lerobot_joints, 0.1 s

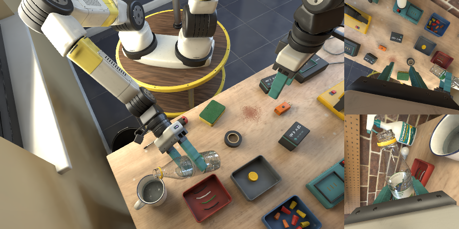R joints 3 49 39 115 -16 -30 35, 634 259 125, 54 77 -35, 16 -50 -85, 59. L joints 20 2 -15 98 -7 75 25, 412 441 279, 0 0 -100, 86 -52 0, 50. Camera 811 303 745, -47 -22 -85, -26 96 -11
{"right_j1.pos": 3.1, "right_j2.pos": 48.6, "right_j3.pos": 39.1, "right_j4.pos": 115.3, "right_j5.pos": -16.0, "right_j6.pos": -30.1, "right_j7.pos": 35.2, "right_grip.pos": 54, "left_j1.pos": 20.2, "left_j2.pos": 2.0, "left_j3.pos": -15.4, "left_j4.pos": 98.1, "left_j5.pos": -7.0, "left_j6.pos": 74.8, "left_j7.pos": 24.8, "left_grip.pos": 46}

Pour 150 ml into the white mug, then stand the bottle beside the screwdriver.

{"right_j1.pos": -1.8, "right_j2.pos": 45.1, "right_j3.pos": 34.4, "right_j4.pos": 115.8, "right_j5.pos": -11.8, "right_j6.pos": -30.8, "right_j7.pos": 31.2, "right_grip.pos": 44, "left_j1.pos": 20.2, "left_j2.pos": 2.0, "left_j3.pos": -15.4, "left_j4.pos": 98.1, "left_j5.pos": -6.9, "left_j6.pos": 74.8, "left_j7.pos": 24.8, "left_grip.pos": 46}
